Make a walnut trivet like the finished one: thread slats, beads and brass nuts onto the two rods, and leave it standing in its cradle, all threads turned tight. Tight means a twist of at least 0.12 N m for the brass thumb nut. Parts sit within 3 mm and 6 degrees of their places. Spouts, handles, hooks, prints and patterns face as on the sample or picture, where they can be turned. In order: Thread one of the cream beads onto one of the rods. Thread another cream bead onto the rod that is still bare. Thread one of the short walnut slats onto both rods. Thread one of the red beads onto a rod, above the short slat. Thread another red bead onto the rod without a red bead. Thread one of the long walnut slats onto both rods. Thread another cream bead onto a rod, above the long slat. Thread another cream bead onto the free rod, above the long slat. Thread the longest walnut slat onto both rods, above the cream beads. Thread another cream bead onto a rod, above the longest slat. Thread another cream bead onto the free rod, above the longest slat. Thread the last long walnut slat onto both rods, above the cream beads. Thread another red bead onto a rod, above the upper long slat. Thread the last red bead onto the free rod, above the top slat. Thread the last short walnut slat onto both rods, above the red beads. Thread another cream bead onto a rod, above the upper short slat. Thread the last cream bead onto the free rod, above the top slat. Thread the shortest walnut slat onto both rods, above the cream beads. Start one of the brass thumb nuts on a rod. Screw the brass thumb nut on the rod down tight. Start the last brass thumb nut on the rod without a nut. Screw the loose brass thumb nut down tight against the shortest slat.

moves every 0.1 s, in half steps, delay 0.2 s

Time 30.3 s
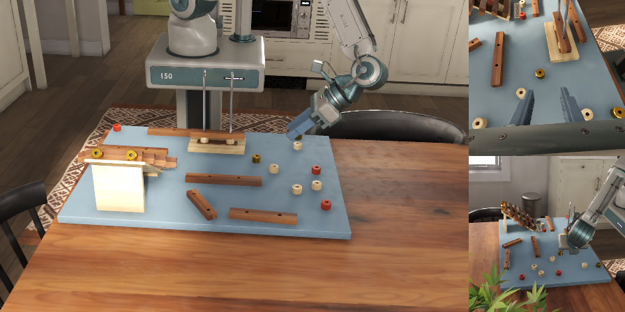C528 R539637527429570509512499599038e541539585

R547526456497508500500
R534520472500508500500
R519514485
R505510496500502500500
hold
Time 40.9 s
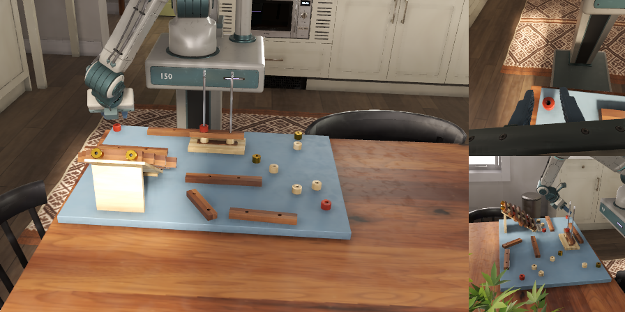C528 R423645567489570570599499516038e475532554

R501538502
R501534502
R501524502e504528486
hold
hold
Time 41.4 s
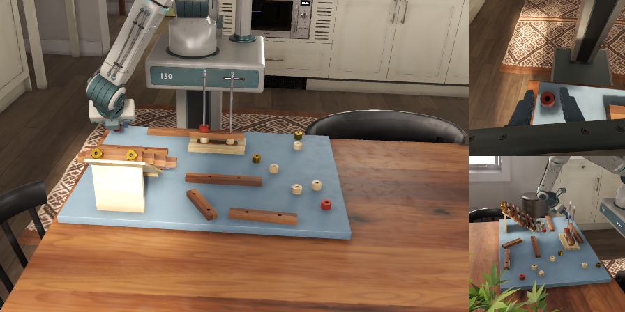C528 R423653567490570571599499515038e473537551

R500502503
R500502503500500500462
hold
hold
hold
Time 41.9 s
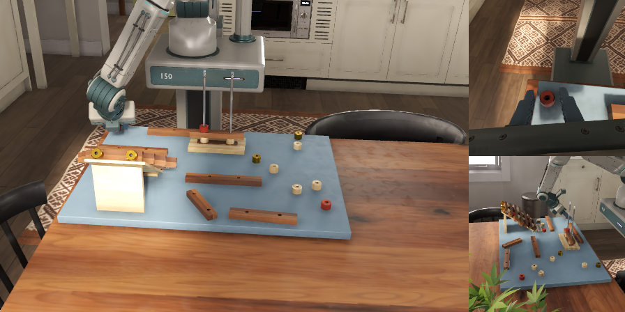C528 R423654567489570570599499515022e474538550

R501496502498498501500
R506484501498496501500
R519464495500490500500
R538442487499482498500
R554428481500472500500
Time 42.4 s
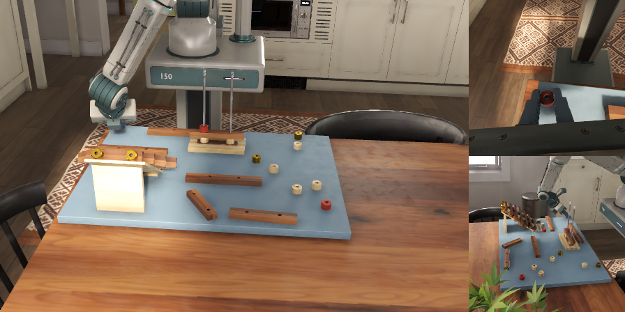C528 R424652567488571570598500517019e475537551

R565422478500466500500
R568422476500464500500
R569420474500462500500e571450558
R571422473500462500500
R574422473503462500500
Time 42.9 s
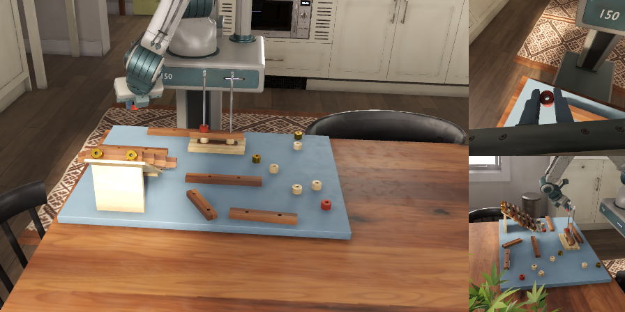C528 R439633561470571564590500543019e490521564

R572424475503462500500
R573426476500460500500
R576428476500460500500
R579430477500462500500
R582434477500462500500
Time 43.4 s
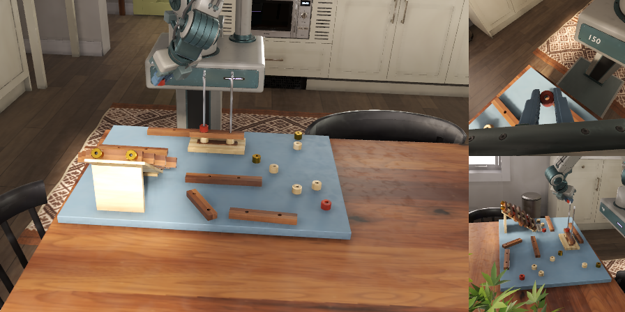C528 R458613554450571550570500571019e502506583

R588438478500462500500e524488542
R594448480500462500500e529496533
R601462482500464500500
R602480486500468500500
R602498489500474500500
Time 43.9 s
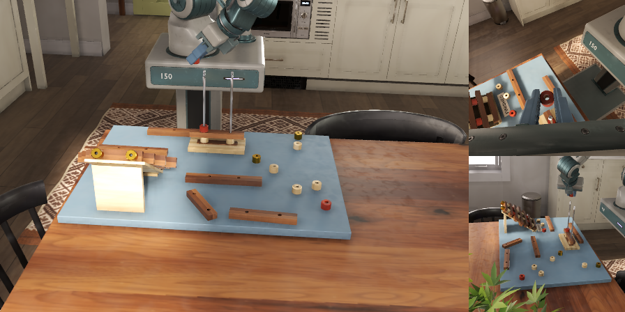C528 R481597548437571531543500590019e506498600

R593512491500480500500
R579520489500484500500
R555520491500488500500
R535514492500492500500
R517506496
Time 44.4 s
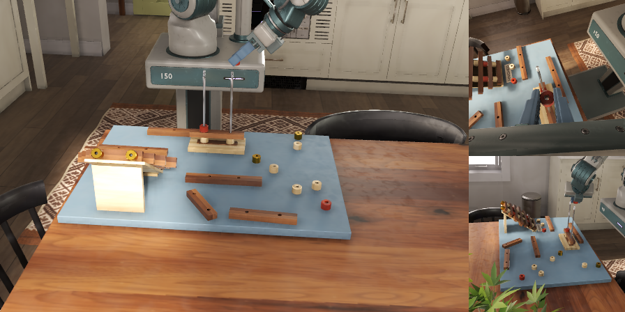C528 R504598545431571518524499597019e515501602

R507502499499498498500
hold
hold
R487502506
R474502509
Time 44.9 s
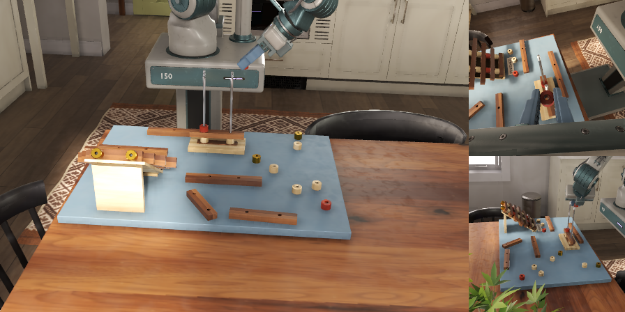C528 R508599544431571515521500598019e517503602

R465502511
R468504508501500502500
R479508506
R491512505
R498516504e519518485
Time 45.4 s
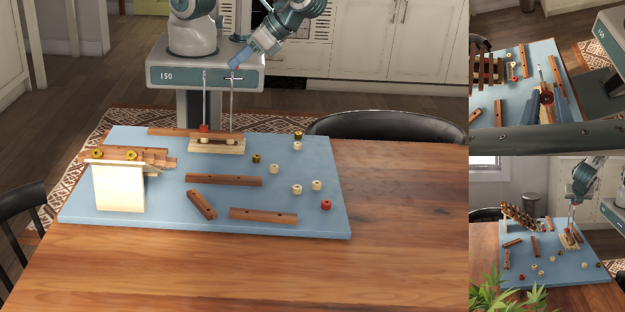C528 R501600545431571516521499598019e515501602

R500518503
R500526503
R500536503
R500556503
R500574503
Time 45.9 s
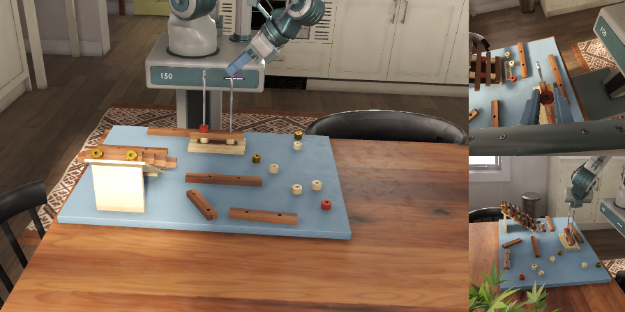C528 R500604545431570516521499598019e517503601

R500592503
R500600503
R500602503
R501596502
R501580502499500498500e532564461
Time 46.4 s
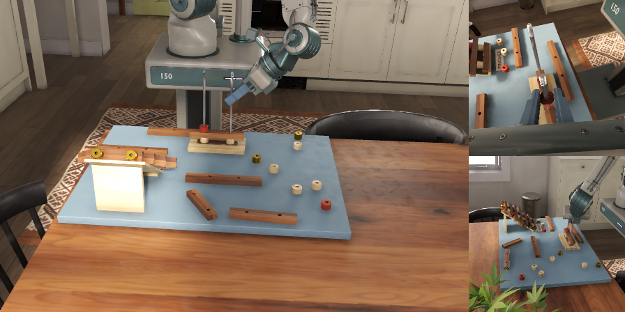C528 R500625545430570516521499598019e525513594

R500562503
R500542503
R500526503
R501512502
R500504503
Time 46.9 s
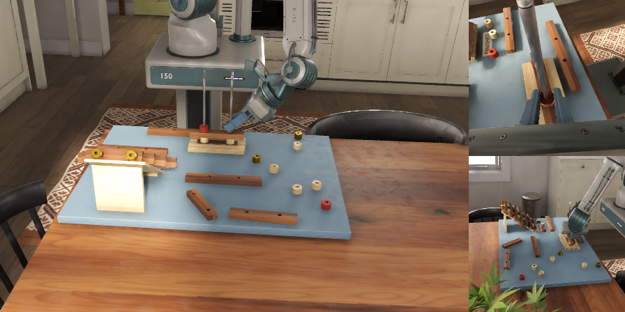C528 R500642545431570516521499598019e532525587

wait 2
R498500501500500500519
hold
R500502503
hold
R506496501
